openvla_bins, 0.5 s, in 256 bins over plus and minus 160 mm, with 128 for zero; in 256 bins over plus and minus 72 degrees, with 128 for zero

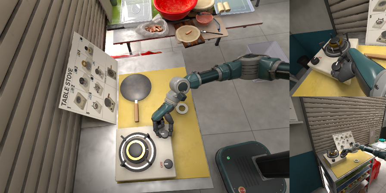R 84 165 686, 21 96 19, -98 21 2, 16, tips 20 24 124, 16 64 125, 7 45 63, -10 43 56, -22 42 51. Base. Camera 1622, -12 -45 -88

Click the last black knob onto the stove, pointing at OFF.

125 122 117 128 128 128 2 128 128 128 128 128 128 128 128 128 128 128 128 128 128 128 128 128 128
